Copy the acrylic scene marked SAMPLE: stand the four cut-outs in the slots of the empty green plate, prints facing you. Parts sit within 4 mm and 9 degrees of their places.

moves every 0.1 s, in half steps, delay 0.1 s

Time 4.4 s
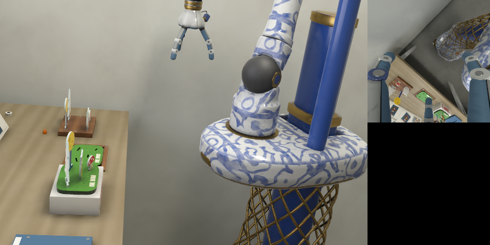C521 R512588631500600499541500409142t500418647i571541647m429541647e585509598

hold
R500494500t500506500i495497500m505497500
R500488500t500512500i490494500m510494500
R496486498500504500500t500511500i490494500m510494500
R490492497500506500500t500509499i491495499m509495499
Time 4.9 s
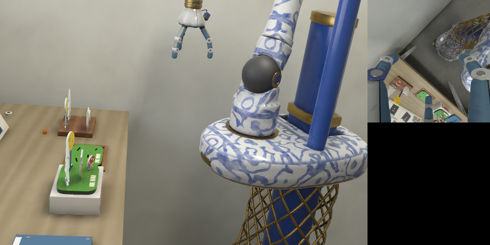C521 R512586631499600499541500409130t500427647i563536647m437536647e585508598

R479498496500512500500t500506500i491495500m509495500
R469500495500520500500t500505500i490495500m510495500
R457500490500530500500t500506500i490494500m510494500
R444500488500538500500t500507500i490494500m510494500
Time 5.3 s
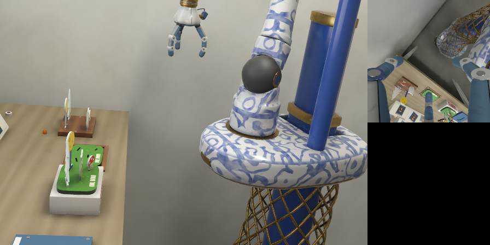C521 R507586630500600499530499405107t500435647i552530647m448530647e581507597

R434500487500544500500t500508500i490494500m510494500
R428498485502548500500t500508500i490494500m510494500
R424498484502550502500t500508500i490494500m510494500
R426498485500550502500t500508500i490494500m510494500
